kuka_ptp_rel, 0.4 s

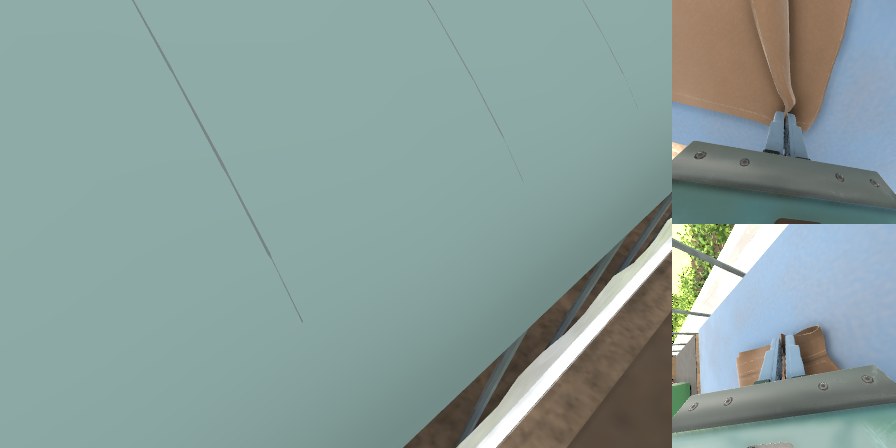R joints 81 41 -87 74 62 -41 80, 706 -240 35, 72 17 -67, -35 -75 -56, 7. L joints 109 -20 -102 90 107 -78 81, 270 -160 36, 5 9 -99, -42 -90 -10, 4. Torso joints 264. Base. Camera 839 -1323 1065, -31 69 -66, 90 44 2

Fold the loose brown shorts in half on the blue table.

R: PTP_REL {A1 -0.39, A2 1.40, A3 0.17, A4 0.93, A5 0.23, A6 0.36, A7 -0.55}
R: GRIP(3.9)
L: PTP_REL {A1 -0.89, A2 0.36, A3 0.48, A4 0.23, A5 -0.67, A6 1.72, A7 0.19}
L: GRIP(0.0)
